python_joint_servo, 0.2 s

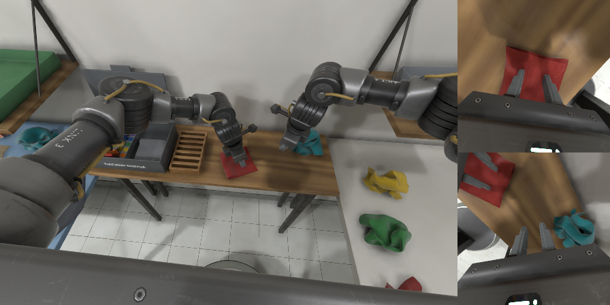R joints 85 23 -99 92 -71 -15 90, 578 -148 118, 21 7 -98, 91 -39 16, 25. L joints 77 5 -108 72 -52 -7 90, 563 3 18, 11 -24 -96, -91 -42 0, 38. Torso joints 794. Base. Head 6 54. Camera 122 7 680, 58 6 -81, 10 -99 0
right.servo_j([1.482, 0.395, -1.723, 1.597, -1.245, -0.253, 1.566])
right.gripper.move(0.025)
left.servo_j([1.338, 0.093, -1.880, 1.249, -0.915, -0.120, 1.566])
left.gripper.move(0.038)
torso.move(0.794)
base.move(0.000, 0.000, 0.000)
head.move(0.100, 0.951)

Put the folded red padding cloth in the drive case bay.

left.servo_j([1.346, 0.097, -1.901, 1.266, -0.902, -0.085, 1.463])
left.gripper.move(0.041)
